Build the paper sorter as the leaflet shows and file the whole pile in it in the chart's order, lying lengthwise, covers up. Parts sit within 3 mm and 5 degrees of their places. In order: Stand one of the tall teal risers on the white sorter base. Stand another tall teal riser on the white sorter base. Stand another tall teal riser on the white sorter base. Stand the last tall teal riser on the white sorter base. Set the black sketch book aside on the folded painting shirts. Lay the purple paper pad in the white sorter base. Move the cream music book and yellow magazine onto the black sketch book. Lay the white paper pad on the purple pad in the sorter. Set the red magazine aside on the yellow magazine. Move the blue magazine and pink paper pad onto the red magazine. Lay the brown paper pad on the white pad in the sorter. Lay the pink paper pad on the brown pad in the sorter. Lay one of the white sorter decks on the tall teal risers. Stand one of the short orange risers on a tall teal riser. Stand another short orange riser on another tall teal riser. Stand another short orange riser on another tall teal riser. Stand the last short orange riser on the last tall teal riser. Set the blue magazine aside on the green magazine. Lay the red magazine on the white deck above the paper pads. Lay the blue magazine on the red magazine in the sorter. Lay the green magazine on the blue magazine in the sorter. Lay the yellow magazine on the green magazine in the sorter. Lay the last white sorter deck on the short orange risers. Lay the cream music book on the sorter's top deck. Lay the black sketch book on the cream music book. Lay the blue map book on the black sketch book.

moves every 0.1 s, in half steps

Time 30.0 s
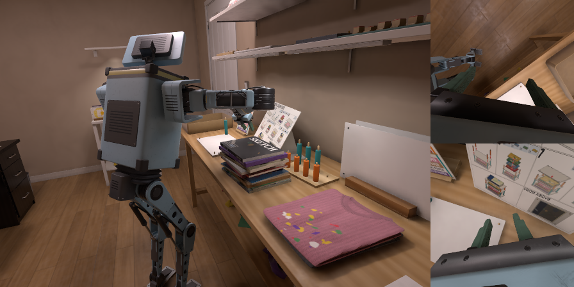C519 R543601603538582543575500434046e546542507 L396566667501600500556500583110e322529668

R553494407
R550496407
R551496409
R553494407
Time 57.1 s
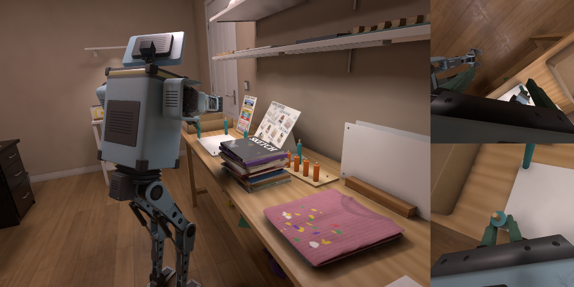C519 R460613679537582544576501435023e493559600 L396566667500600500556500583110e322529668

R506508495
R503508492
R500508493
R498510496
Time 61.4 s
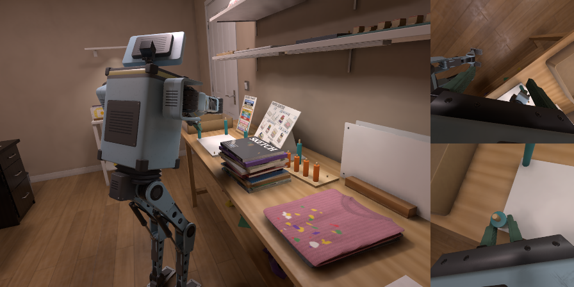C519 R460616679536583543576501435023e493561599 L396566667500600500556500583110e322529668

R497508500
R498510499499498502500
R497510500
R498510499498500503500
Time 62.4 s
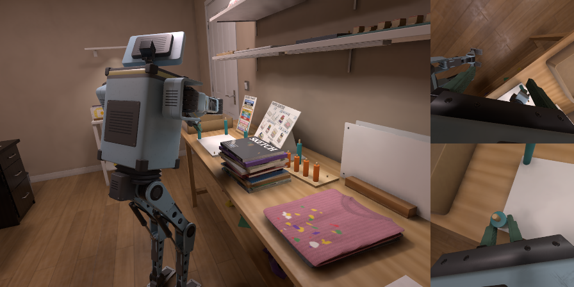C519 R460617679535583543576502435023e493561599 L396566666500600500556500583110e322529668

R502500501500500500500
R502500501
L500500500
hold
hold
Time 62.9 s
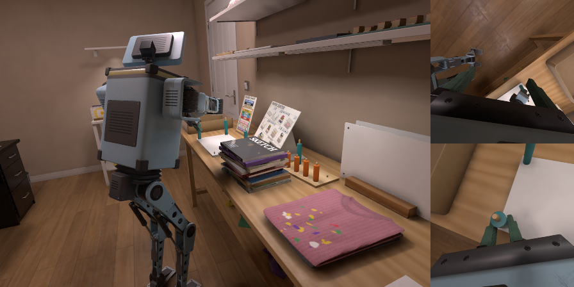C519 R460617679535583543576502435023e493561599 L396566667500600500556499583110e322529668

R500502500500500500523
hold
hold
hold
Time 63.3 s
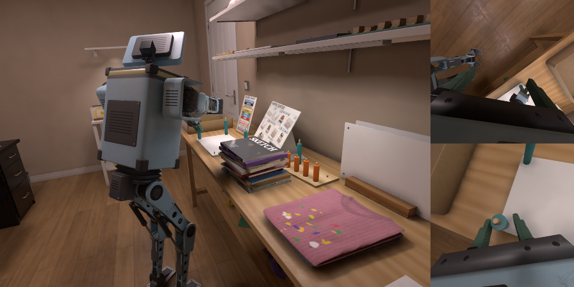C519 R460617679535583543576502435046e493562599 L396566667500600500556500583110e322529668

R498498499
R492490491
R483478480
R474472471
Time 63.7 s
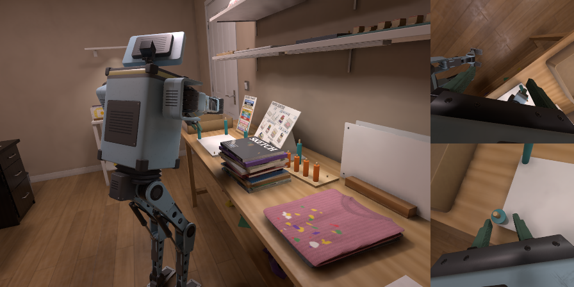C519 R459615677535583543576502435046e494561599 L396566667500600500556500583110e322529668

R474470468
R488472463
R507476458500498500500
R531480448500496500500e556488475
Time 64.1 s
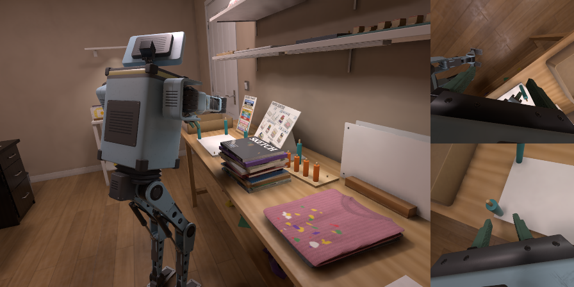C519 R457608667534583544577502436046e499559597 L396566667501600500556500583110e322529668

R551480436498494499500e575486464
R564482428498494499500e584490451
R573486427500494500500e587492441
R576484429500494500500e586488432
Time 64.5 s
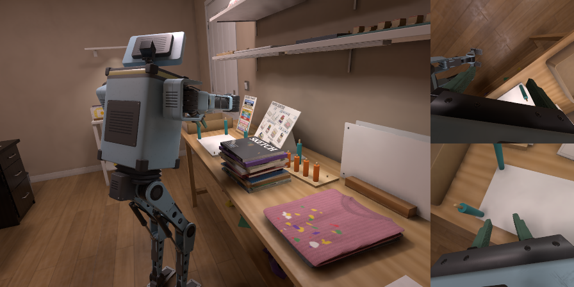C519 R471604652532583546580502440046e516557587 L396566667501600500556500583110e322529668

R575486427498494499500e581488426
R575488427498492499500e575488417
R577488428500492500500e573486407
R577488428500494500500e567484401
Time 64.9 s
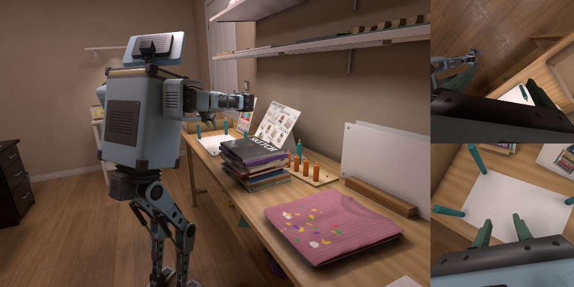C519 R488601636530582548583502445046e533554569 L396566667501600500556500583110e322529668

R575488427500492500500e559482395
R574486428500492500500e552480384
R575488427500492500500e543480377 L500500500
R574488428500492500500e533478370
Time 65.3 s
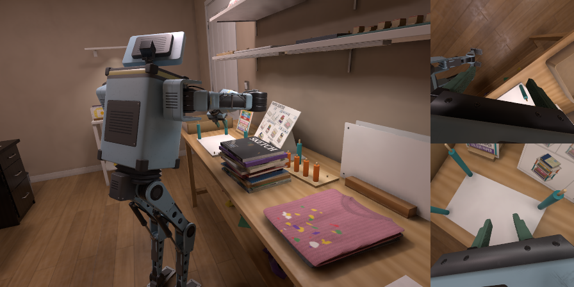C519 R504598619527582550587502450046e545550543 L396566667500600500556500583110e322529668

R575492427497492500500
R576486429500492500500
R574490428500492500500
R574490425500492500500
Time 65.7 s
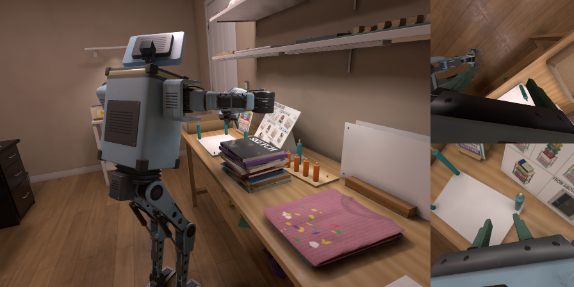C519 R521595604524582552590502456046e547546513 L396566667500600500556500583110e322529668

R574488425500492500500
R573490427502490501500
R574492428502490501500
R574492425500492500500
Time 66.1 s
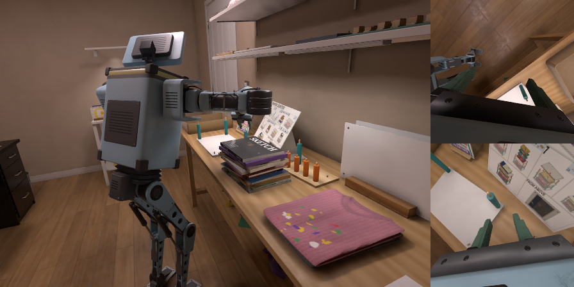C519 R537593587520582554592502462046e538541484 L396566667501600500556500583110e322529668

R574492425500492500500
R574492425501492498500e445490426
R572494424501492498500e447494435
R572496424500490500500e453494447
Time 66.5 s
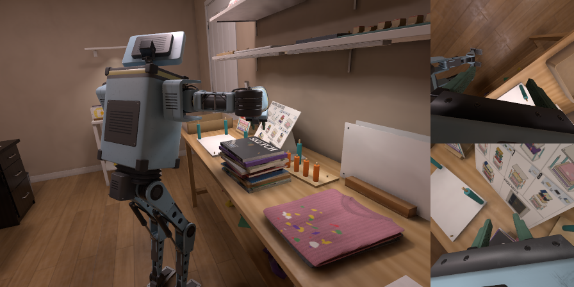C519 R553592571517582555595502468046e526538467 L396566667500600500556500583110e322529668

R571498423500490500500e458494459
R572496424501492498500e466498469
R571496423501492498500e474500478
R569500422500492500500e480504483
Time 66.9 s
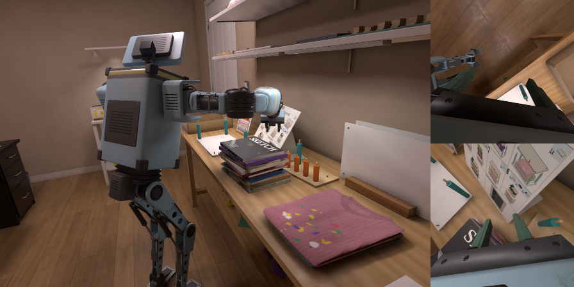C519 R569591553514581557596502474046e518537460 L396566667501600500556499583110e322529668

R571502423501492498500e489506492
R571504426501492498500e495508496
R571508426500494500500e503510502
R568514433500494500500e511510508
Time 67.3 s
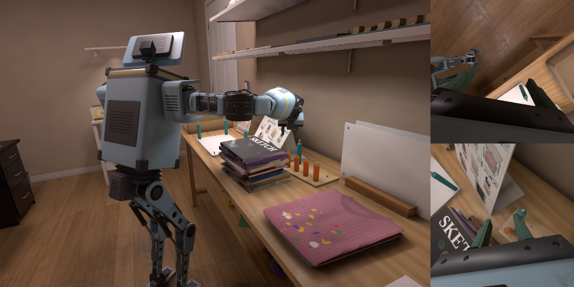C519 R585592537511581558598502479046e517539459 L396566667501600500556499583110e322529668

R561524446498494499500
R547532468500496497500
R531538488
R516538505
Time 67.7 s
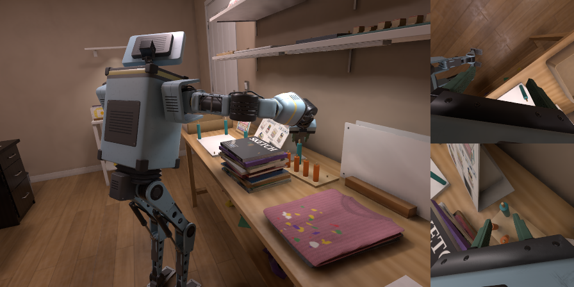C519 R593599531510581558598501481046e521541462 L396566667500600500556500583110e322529668

R508534513
R503520510
hold
R500500500500498500500
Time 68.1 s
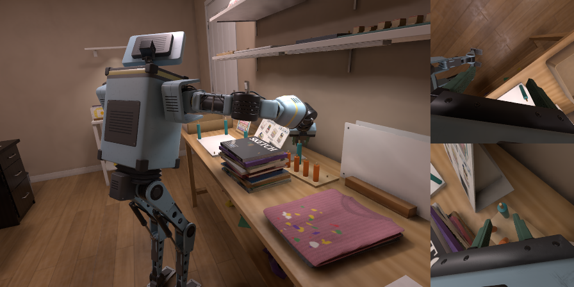C519 R594603533510581558598501481046e523541464 L396566667500600500556500583110e322529668

R500500500
hold
R500502503
R502514507498502499500
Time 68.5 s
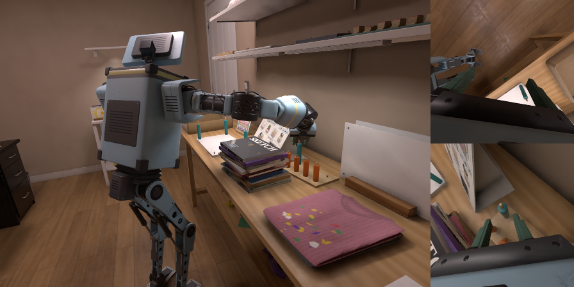C519 R594603533510581558598501482046e523541464 L396566667500600500556500583110e322529668

R508526513496502499500
R508536519
R509540522498500499500
R508540523
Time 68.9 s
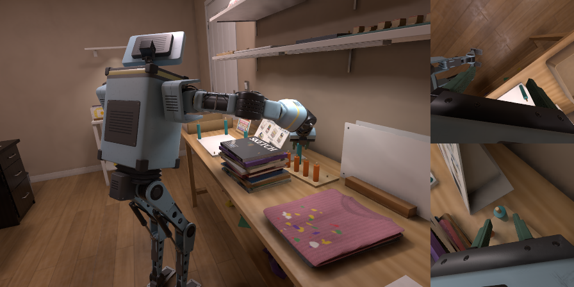C519 R596612537510582556598500482046e527541468 L396566667500600500556500583110e322529668

R506538525
R504534521
R502528517
R503518510
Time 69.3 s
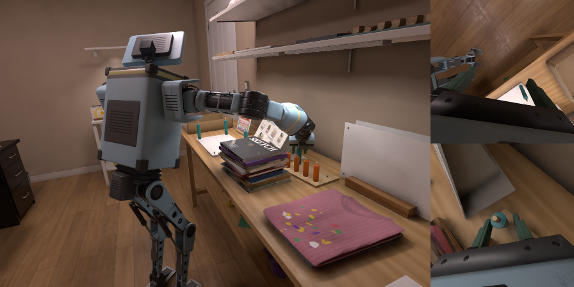C519 R597619542510582556598500482046e531542473 L396566667500600500556500583110e322529668

hold
hold
R499498502500500500460
R499498502500500500460
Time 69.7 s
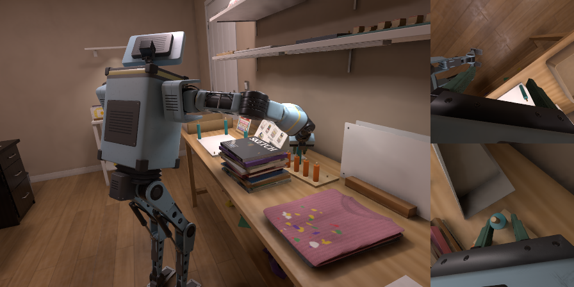C519 R597619542511582556598500482031e532542474 L396566667500600500556500583110e322529668

R500500500500500500463
hold
hold
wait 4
R500480500
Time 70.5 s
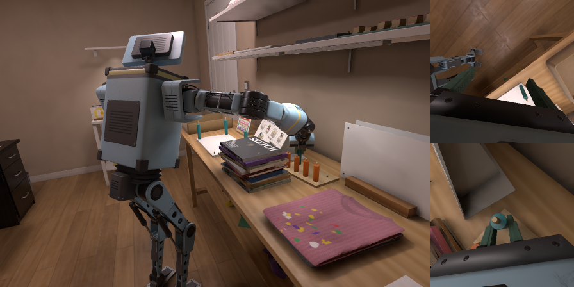C519 R597619542511582556598500482023e531542474 L396566667500600500556500583110e322529668

R497458500
R492434504500502500500
R484418511500504500500
R469412522e476498472
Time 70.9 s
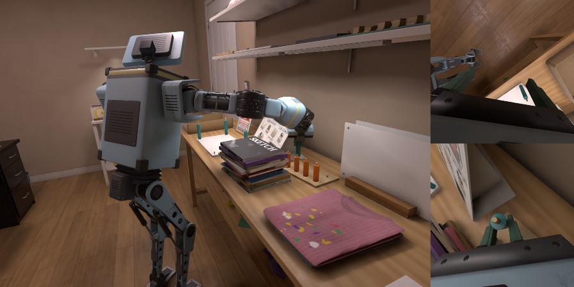C519 R595605543512582556598500480023e528540469 L396566667500600500556500583110e322529668

R452418534499504502500e476500475
R436432545e482498481
R426446552500504500500
R419460557500504500500
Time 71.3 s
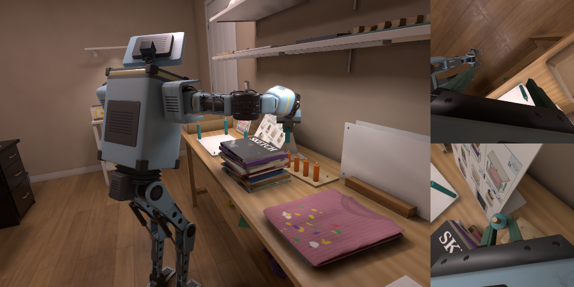C519 R582590552514582555597499477023e523540464 L396566667500600500556500583110e322530668

R417470560502504501500
R417476563500504503500
R416478565499504502500e513500512
R417482567500506500500e520502520
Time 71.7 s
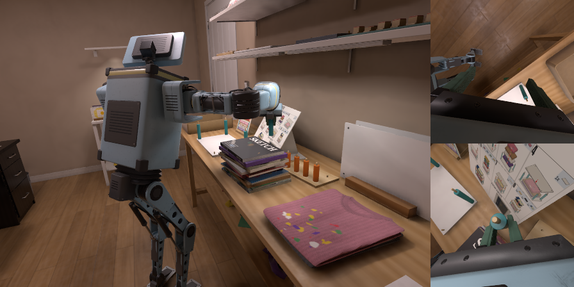C519 R564584566515582555596499473023e524539465 L396566667500600500556500583110e322529668

R418484566500506500500e527500528
R419486567499506502500e538502543
R420488570
R420492573500504500500
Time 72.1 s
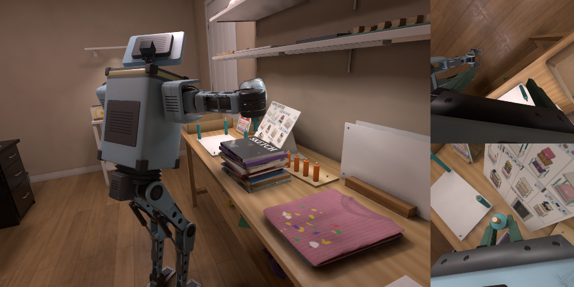C519 R546581581518582554595499470023e532539474 L396566667500600500556500583110e322529668

R422492574500506500500
R422494574502506501500
R422498574500506500500
R421502571500506500500e542498617
